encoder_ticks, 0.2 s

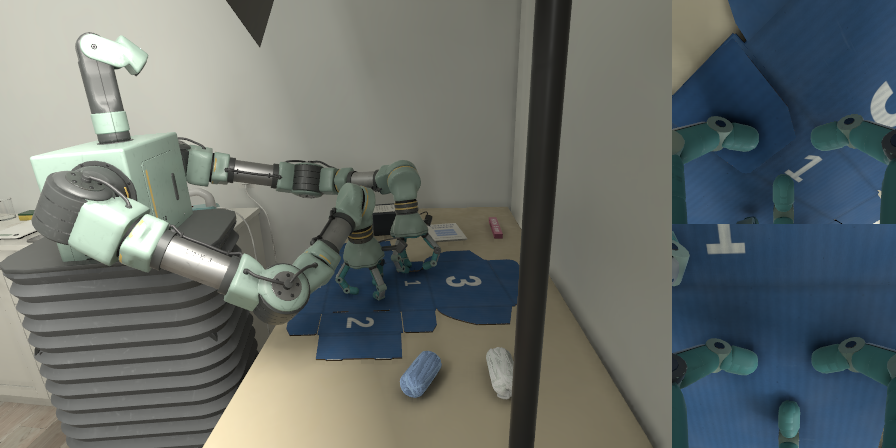R joints 55 2 -52 83 96 -136 -125, 523 36 784, 8 11 -99, -58 -80 -14, 48, tips 0 -31 132, 29 15 132, -26 20 131. L joints 72 15 -65 53 -141 104 -15, 645 112 796, 5 -20 -98, 96 -25 10, 46, tips 0 32 132, 26 -15 133, -26 -16 132. Torso joints 290. Base. Camera 477 -877 1273, -2 95 -32, 100 -1 -9
2675,2066,1458,2990,3145,500,630,48,0,-31,132,29,15,132,-26,20,131,2868,2221,1312,2655,444,3237,1878,46,0,32,132,26,-15,133,-26,-16,132,290,0,0,2048

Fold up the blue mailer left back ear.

2647,2077,1465,3002,3117,516,600,70,0,-31,132,43,13,140,-33,41,139,2881,2219,1309,2651,447,3249,1874,46,0,32,132,26,-15,133,-27,-15,132,289,0,0,2048
